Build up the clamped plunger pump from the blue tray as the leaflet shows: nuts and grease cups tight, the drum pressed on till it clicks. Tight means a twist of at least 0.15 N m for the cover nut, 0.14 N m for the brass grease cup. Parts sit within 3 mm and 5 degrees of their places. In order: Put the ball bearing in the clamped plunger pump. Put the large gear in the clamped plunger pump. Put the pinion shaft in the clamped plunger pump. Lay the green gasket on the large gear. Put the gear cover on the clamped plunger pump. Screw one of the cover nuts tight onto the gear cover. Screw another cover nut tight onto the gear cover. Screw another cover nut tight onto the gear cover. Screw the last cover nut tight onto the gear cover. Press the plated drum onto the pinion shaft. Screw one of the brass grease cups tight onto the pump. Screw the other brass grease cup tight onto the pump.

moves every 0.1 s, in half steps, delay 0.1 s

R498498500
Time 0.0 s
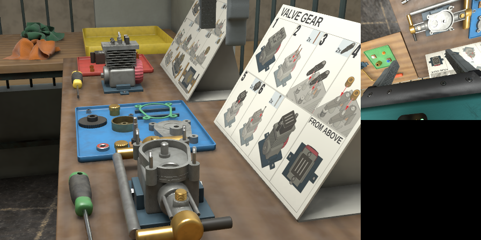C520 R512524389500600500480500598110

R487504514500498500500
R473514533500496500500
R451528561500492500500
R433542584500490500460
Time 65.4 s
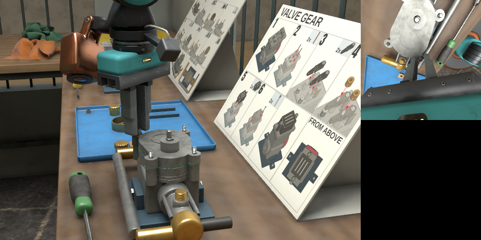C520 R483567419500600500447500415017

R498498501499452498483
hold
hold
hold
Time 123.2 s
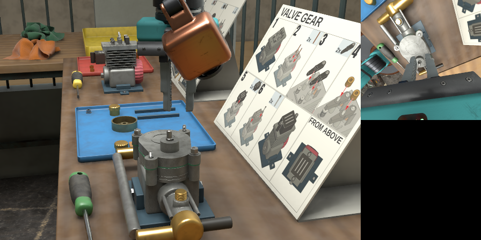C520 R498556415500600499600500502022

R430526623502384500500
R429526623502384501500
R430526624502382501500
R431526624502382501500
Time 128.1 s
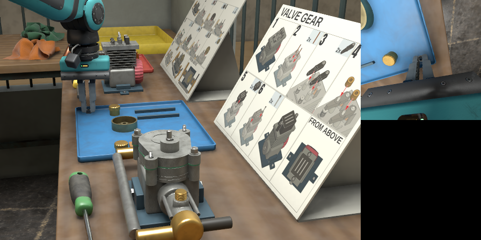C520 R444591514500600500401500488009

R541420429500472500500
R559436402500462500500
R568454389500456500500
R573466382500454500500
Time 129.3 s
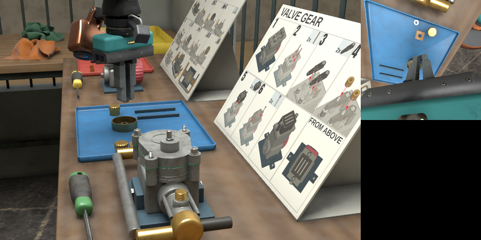C520 R474569467499600501429500429009

R575470378496450498500
R576472378496452498500
R576472377497452499500
R575472379497452499500
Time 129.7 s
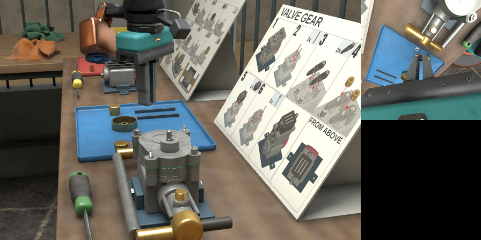C520 R486565447500600501451501413009

R573474382499454498500
R561492402497462499500
R544510426497472499500
R524516457498484499500
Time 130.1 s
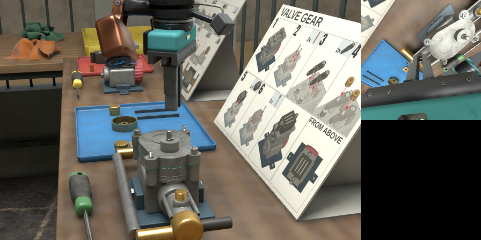C520 R498561429500600501475501403009

hold
hold
hold
hold
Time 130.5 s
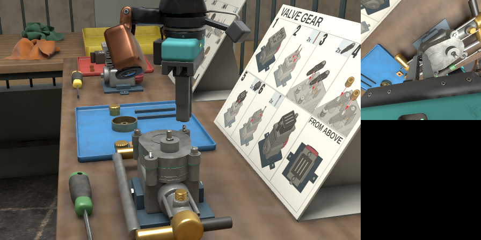C520 R501563423500600500482500402009

hold
hold
R500500500
hold
hold
R498498500
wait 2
R498506500
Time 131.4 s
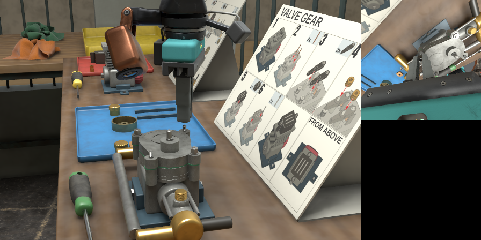C520 R501563423500600500482500402009

R498512500
R498518500
R498518498
R498512498
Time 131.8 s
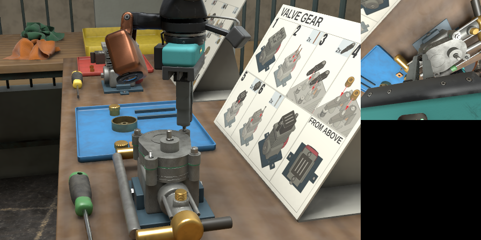C520 R501565423500600500482500402009

hold
hold
R498502500500546500500
R498502500500592500500
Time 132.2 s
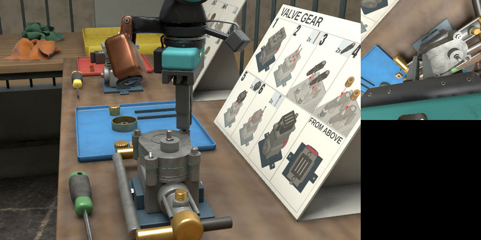C520 R501566423500600500482500402009

R498502500500630500500
R498502501500644500500
R497502499500646500500
R499502499500648500500
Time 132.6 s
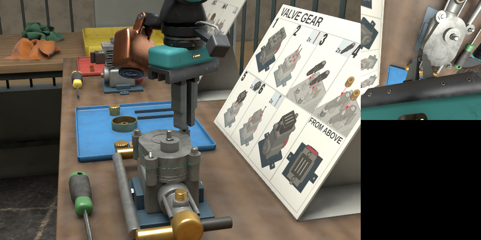C520 R501566423500600500424500435009

R498502499501648498500
R498502499501648498500
R498502500500648498500
R498502500500648500500
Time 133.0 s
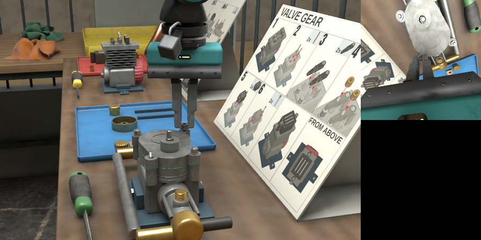C520 R501566423500600500401500513009

R498502499500648500500
R497502499500648500500
R497502500500648500500
R497502500500650500500
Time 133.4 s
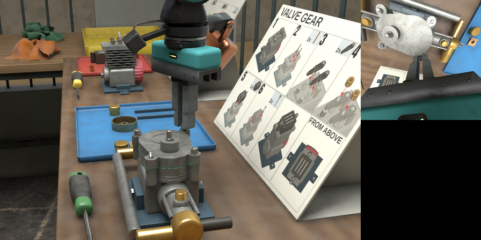C520 R501566423500600500442500582009

R498500499500650500500
R498500499498648499500
R498500500498648500500
R498500500498648500500
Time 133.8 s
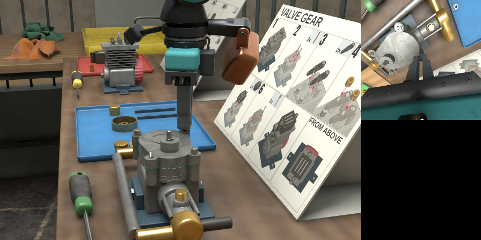C520 R501567423500600500522500598009

R498500501500648500500
R497500499500648500500
R497500500500648500500
R497500500500648500500
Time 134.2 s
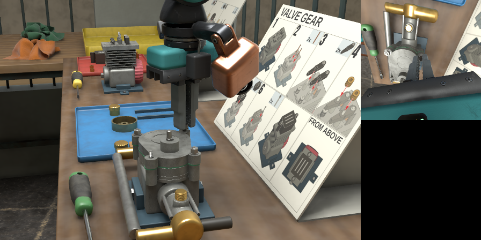C520 R501567423500600500587500550009

R497500501500648500500
R498500500500648502500
R498500500500646502500
R498500500500612502500
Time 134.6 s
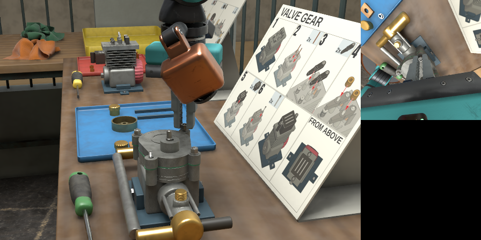C520 R501567423500600500595500470009

R498500501500566500500
hold
hold
R498500501500502500500
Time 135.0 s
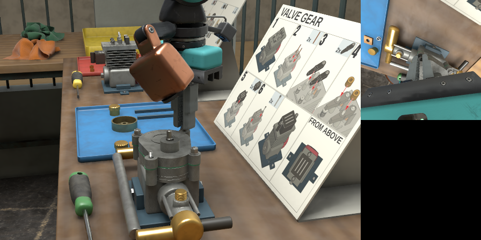C520 R501567423500600500577500436009

hold
hold
R498500501500500500510
R498500501500500500508
hold
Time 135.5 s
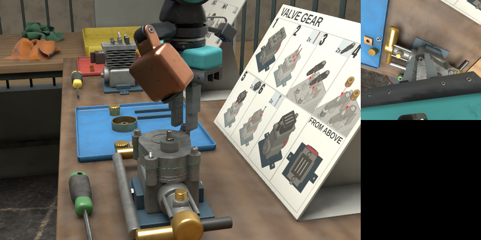C520 R501567423500600500577500436019

hold
R499496498500484500500
R499498498500440500500
R499498498500396500500
R497498500500366500500
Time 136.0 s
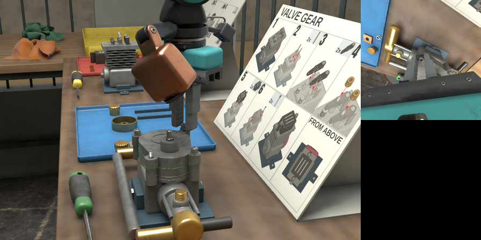C520 R501567423500600500582500443017

R497498499500356500500
R498498499500354500500
R498498498500354500500
R498498500500354500500
